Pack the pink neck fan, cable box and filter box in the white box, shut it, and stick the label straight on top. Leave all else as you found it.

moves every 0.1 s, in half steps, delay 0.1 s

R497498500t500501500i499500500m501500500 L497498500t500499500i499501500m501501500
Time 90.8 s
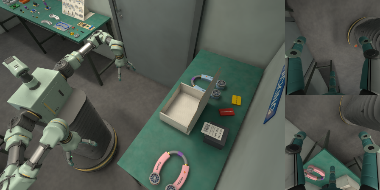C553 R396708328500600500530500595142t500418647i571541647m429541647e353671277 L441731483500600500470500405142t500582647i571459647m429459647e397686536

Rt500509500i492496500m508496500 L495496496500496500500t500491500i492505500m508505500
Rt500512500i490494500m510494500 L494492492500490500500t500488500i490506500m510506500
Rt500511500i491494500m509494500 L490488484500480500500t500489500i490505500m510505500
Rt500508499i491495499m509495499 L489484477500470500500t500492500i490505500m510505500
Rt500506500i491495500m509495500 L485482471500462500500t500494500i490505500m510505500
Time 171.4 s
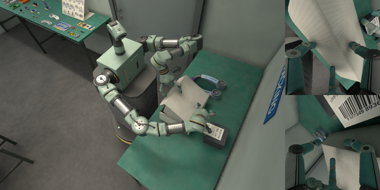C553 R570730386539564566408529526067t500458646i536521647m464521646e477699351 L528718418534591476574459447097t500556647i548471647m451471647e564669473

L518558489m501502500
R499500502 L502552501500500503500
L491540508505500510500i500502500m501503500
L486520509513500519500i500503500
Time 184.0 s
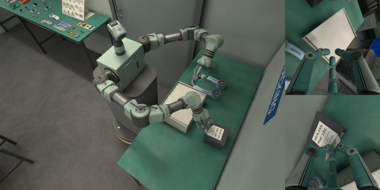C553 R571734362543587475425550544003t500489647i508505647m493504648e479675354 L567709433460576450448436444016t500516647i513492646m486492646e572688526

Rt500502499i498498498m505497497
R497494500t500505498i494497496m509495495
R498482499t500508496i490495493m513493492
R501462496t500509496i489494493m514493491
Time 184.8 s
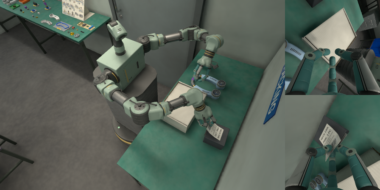C553 R573724362543587475425550544000t500490646i506503646m495502647e480671356 L567709432460576450448436444016t500516647i513492646m486492646e572688526

R478382528506506500500
R456392550513510503500
R436410566519514512500
R424426577525516517500
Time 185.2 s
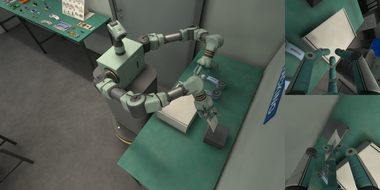C553 R569705367541588477427547549000t500490646i506503646m495502647e478659359 L567709433460576450448436444016t500516647i513492646m486492646e572688526

R419446586527516521500
R417466595523514520500
R419490599512510513500
R423510603500508503500
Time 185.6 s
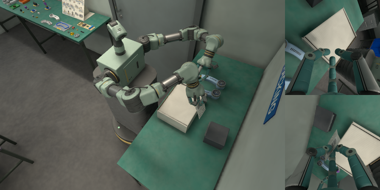C553 R555697382530594486427532561000t500490646i506503646m495502647e474650361 L567709432460576450448436444016t500516647i513492646m486492646e572689526

R430532601488504489500
R441544595477500480500
R456550581470496474500
R469550566468496472500e528484538
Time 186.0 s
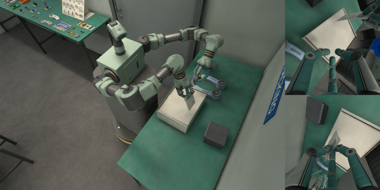C553 R544702399535591478431541559000t500490646i506503646m495502647e473647362 L567709432460576450448436444016t500516647i513492646m486492646e572689526

R477546554470496474500e533486545
R480540544473496476500
R484532534477496480500
R487522523485496484500
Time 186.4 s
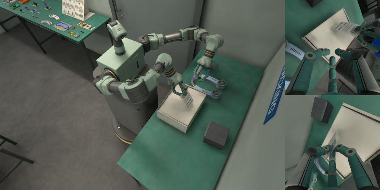C553 R541710408549579464437561548000t500490646i506503646m495502647e478645369 L567709433460576450448436444016t500516647i513492646m486492646e572689526

R491512513492498491500
hold
R496498502498500499500
hold
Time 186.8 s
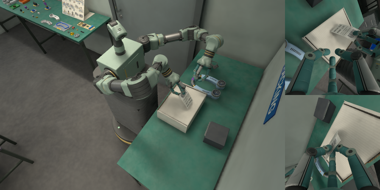C553 R540712410554574461440567544000t500490646i506503646m495502647e481644373 L567709432460576450448436444016t500516647i513492646m486492646e573689525

hold
R497512500501502498500 L492502493
R497524500504506498500 L488510487
R492534503505506497500 L483518477
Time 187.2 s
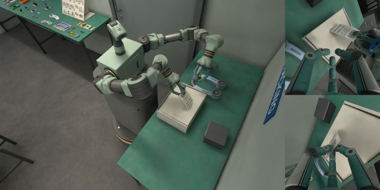C553 R540714410554574460441567545000t500490646i506503646m495502647e482645373 L567710432460576450448436444016t500516647i513492646m486492646e573689525

R488534508 L480522472
R481532513 L478526467
R477532514 L474528466
R477532514 L474530466
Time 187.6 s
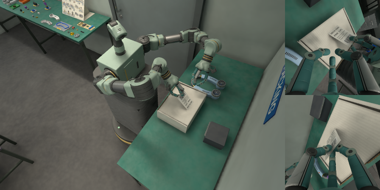C553 R538720412554574461443567547000t500490646i506503646m495502647e485648374 L564715427460577450448436444016t500516647i513492646m486492646e573692521

R478532513 L474530466
R482534511 L480526469
R485534508 L480522472
R488536505 L483518477
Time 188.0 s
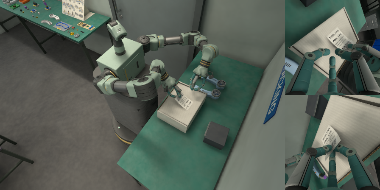C553 R535726414554574461443567547000t500490646i506503646m495502647e488652376 L560720421460576450448436444016t500516647i513492646m486492646e574695517

R490532505 L486514482
L491508489
R496510502 L493502496
R497500500
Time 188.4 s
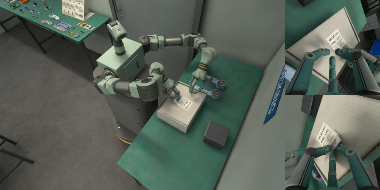C553 R534731414554574461443567547000t500490646i506503646m495502647e490654377 L559722419460576450448436444016t500516647i513492646m486492646e574696515

hold
hold
hold
hold
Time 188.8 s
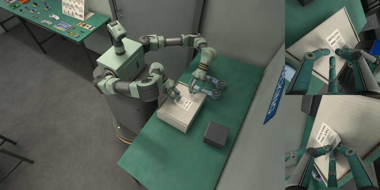C553 R534731414554574461443567547000t500490646i506503646m495502647e490654377 L558722419460576450448436444016t500516647i513492646m486492646e574696516

L497496497
hold
L495496496
hold
L496498499
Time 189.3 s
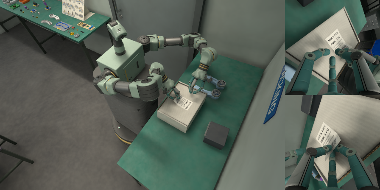C553 R534731414554574461443567547000t500490646i506503646m495502647e490654377 L558722419460576450448436444016t500516647i513492646m486492646e574696515

hold
hold
L485504484
R496498499500498500500 L474512466
R495498496500496500500 L457524443
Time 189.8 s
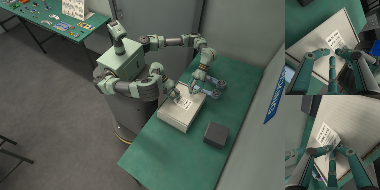C553 R534731415554574461443567547000t500490646i506503646m495502647e490654377 L557723416460576450448436444016t500516647i513492646m486492646e574697513

R494498495500494500500 L447532433
R494498495500494500500 L449538437
R493498496500494500500 L459538450
L475534470500500500500
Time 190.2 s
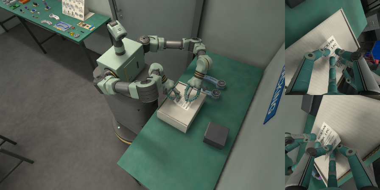C553 R534731414555574463441567545000t500490646i506503646m495502647e489654376 L550728407460577450448436444016t500516647i513492646m486492646e574699505

L486528485
L494516495
hold
Lm499498502
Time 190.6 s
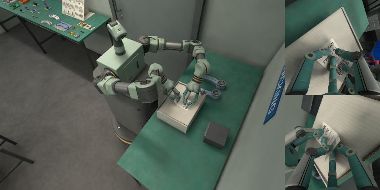C553 R534731414556574463440567545000t500490646i506503646m495503647e489655375 L548732404460576450448436444014t500516647i513494646m487494645e573703502

Li501498501
Lm498497502
Rt500497499 Li502497502m498496502
Lm498495502
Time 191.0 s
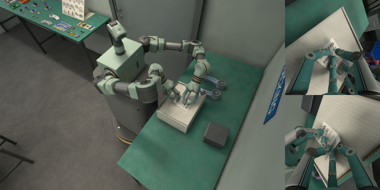C553 R534731414556574463440567545000t500489646i506503646m495502647e489655375 L548732404460576450448436444013t500516647i513494646m487495646e573703502

Rt500497500 Lm497495502
Rt500496500 Li503496502m497494502
Rt500496500
Rt500496500 Lm497493502
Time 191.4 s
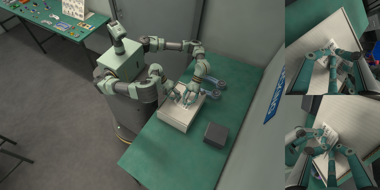C553 R534731414556574463440567545002t500484646i506500645m495499646e489655375 L548732404460576450448435444014t500516647i512493646m487494646e573703502

Rt500496500 Li504496502
Rt500496500 Li504495503m496492503
Rt500495500
Rt500494501 Li505495503m496492503
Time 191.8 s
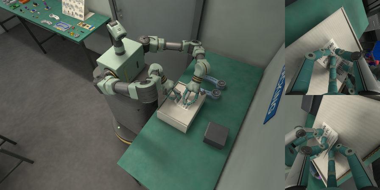C553 R534731414556574463440567545005t500479646i506500645m495499646e489655375 L548732404460576450448435444014t500516647i512493646m487494646e573702502

hold
Lm496492503
Li506495503
Rt500499500 Lm495491503
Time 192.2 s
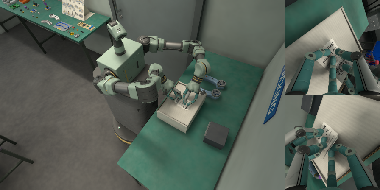C553 R534731414556574463440567545009t500474647i506500645m495499646e489655375 L548732404460576449448435444014t500516647i512492646m487493646e573702502

L497506500
R486496507 Li507495503
R475498513
R466498521
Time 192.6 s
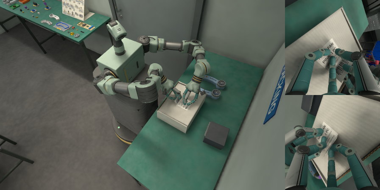C553 R532731415556574463440567545009t500473647i507499645m495498646e489654376 L547732404460576449448435444015t500516647i513492646m487493646e573702502

R463498524 Li507495503m494491503
R462496525
R460492524
R459480517502496507500
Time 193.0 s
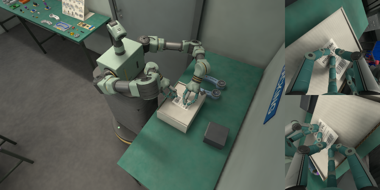C553 R527730418556574463440567544009t500473647i507499645m495498646e491653378 L547732404460576449448435444015t500516647i513493646m487493646e573703502

R458466506505492515500 Li507494503m493490503
R461456484509486526500
R465452467512482532500
R468452448515476532500
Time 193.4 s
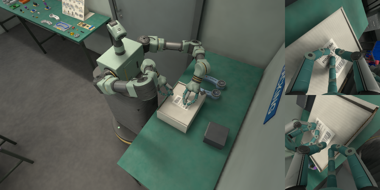C553 R519724418548582470430557543009t500473647i507499645m495498646e484650372 L547732404459576449448435444016t500516647i514492647m487492646e573703502

R468452437519472530500 Lm493491503
R468456424521470524500e370516378
R468460416523468520500 Lm493491503
R468464406522466514500
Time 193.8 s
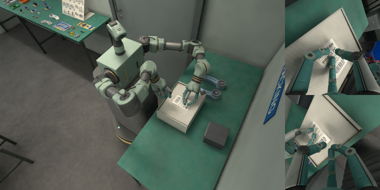C553 R515718408539591485417542536009t500473647i507499645m495498646e470651356 L547732404459576449448435444016t500516647i514492647m486492646e573702502

R469466401525464511500
R469470396525464508500 Li505494503
R469474393523462507500 Lm493491504
R467480389523462504500
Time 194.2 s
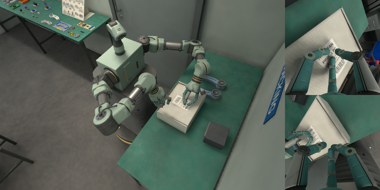C553 R509713392534594506408532523009t500473647i507499645m495498646e444658339 L547732404460576449448435444017t500516647i514492647m486492646e573702502

R469482387521462503500
R470486391521464503500 Lm493492504
R472490401518468500500
R478494422514474502500 Li505495502
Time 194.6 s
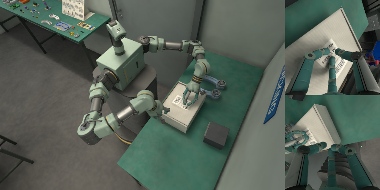C553 R504710373528592526404528507009t500473647i507499645m495498646e424667333 L547732404460576449448435444017t500516647i514492647m486491646e573702502

R482496444510480501500
R490496470
Li504495502m492493504
hold
